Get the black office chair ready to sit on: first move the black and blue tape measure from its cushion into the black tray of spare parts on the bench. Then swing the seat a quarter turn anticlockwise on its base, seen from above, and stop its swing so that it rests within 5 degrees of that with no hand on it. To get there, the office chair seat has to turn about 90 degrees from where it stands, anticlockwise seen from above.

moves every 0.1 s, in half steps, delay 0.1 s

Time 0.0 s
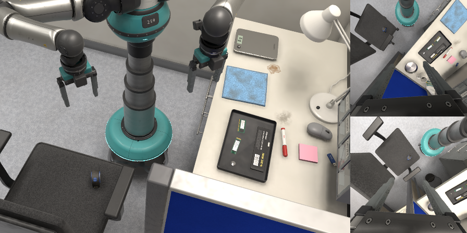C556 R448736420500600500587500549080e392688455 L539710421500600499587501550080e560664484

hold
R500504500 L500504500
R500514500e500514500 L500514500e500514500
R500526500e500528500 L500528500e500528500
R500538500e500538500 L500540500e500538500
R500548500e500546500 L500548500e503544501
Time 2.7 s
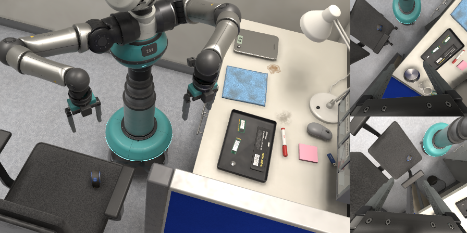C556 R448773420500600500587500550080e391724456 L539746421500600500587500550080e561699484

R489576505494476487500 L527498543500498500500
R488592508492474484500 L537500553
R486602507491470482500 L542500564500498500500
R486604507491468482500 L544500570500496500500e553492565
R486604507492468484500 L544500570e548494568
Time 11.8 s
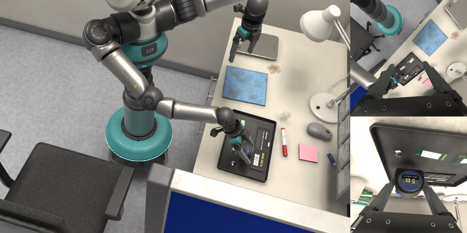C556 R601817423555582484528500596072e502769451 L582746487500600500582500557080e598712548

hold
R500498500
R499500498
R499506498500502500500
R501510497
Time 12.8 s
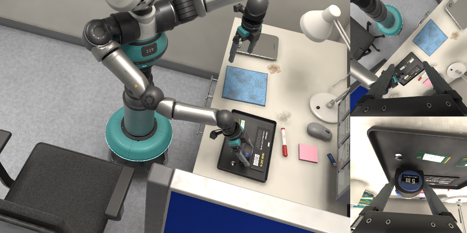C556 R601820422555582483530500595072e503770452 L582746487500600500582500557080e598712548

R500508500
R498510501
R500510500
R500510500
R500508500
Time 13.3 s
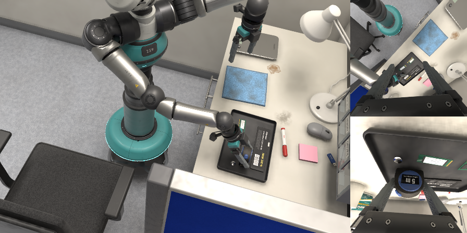C556 R601823422555582483530500595072e504770453 L582746487500600500582500557080e598712548

R500508500
R500510500
R500510500
R500498500
hold
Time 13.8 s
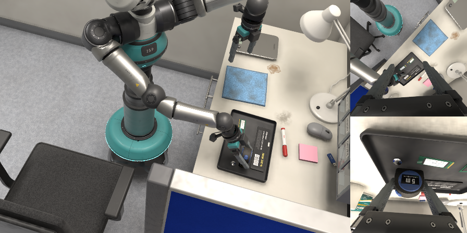C556 R601825422555582482530501595072e504770454 L582746487500600500582500557080e598712548

hold
hold
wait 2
R499500498500500500510
hold
hold
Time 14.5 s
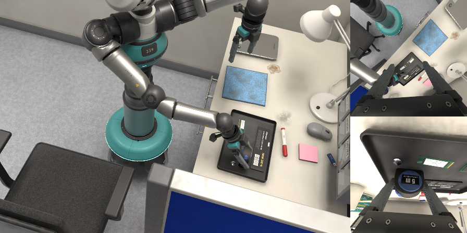C556 R601825422555582483530500595075e504770454 L582746487500600500582500557080e598712548

R498500501
R495494503
R487482504
R473464508
R460446513
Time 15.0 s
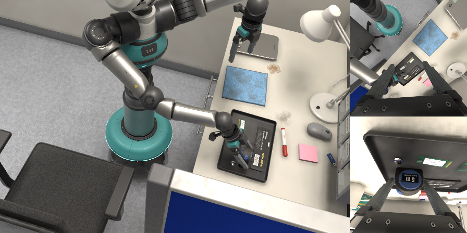C556 R600823422555582483530500595080e502772452 L582746487500600500582500557080e598712548

R447434514
R435426513
R422438508504506503500
R410462497509518505500
R403486487512528507500
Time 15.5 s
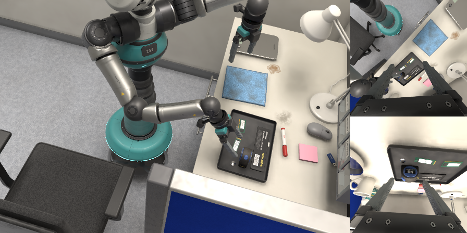C556 R585806425554582482532500595080e488777443 L582746487500600500582500557080e598712548

R405502481513532509500
R403510478515534508500
R402514476515534508500
R403514478515532508500e440514491
R401512479515532508500
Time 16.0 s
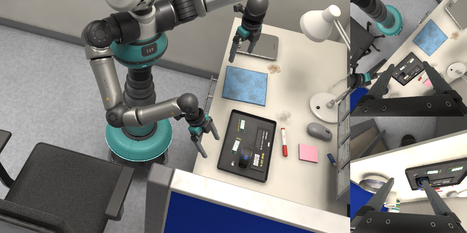C556 R558805421543587478558492581080e472783439 L582746487500600500582500557080e598712548

R401512479513534509500
R404512479513534509500
R404512479515532508500
R402512480514532507500e428488488
R403512482512532507500e415466476
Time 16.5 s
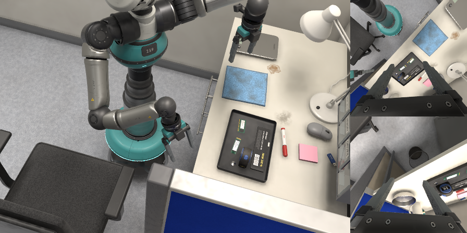C556 R531808415530593478581488557080e455786439 L582746487500600500582500557080e598712548

R405510481513532509500e414458477
R403512482515532508500e421466489
R403512482515534508500e423466497
R405516481515534508500e427470506
R407524482514532507500e434478514
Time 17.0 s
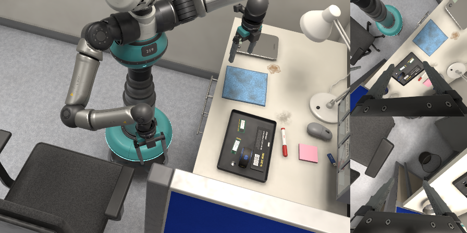C556 R504811410517597482596488527080e433777435 L582746487500600500582500557080e598712548

R414540483514532507500
R422552484513532509500
R434566487513532509500
R450576493512532507500
R467576496512530506500
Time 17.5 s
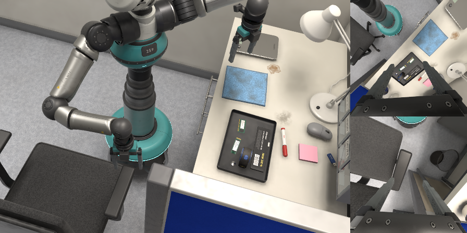C556 R482823406506600492600494495080e418775440 L582746487500600500582500557080e598712548

R483568497509524505500
R491556500507518505500
R496540500506514504500
R498522501503508501500
hold
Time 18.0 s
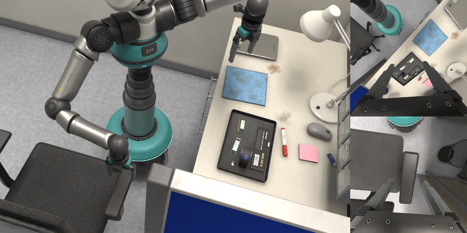C556 R476840405500600500597500474080e420780443 L582746487500600500582500557080e598712548

hold
R502500499
hold
R500508500
R500524500
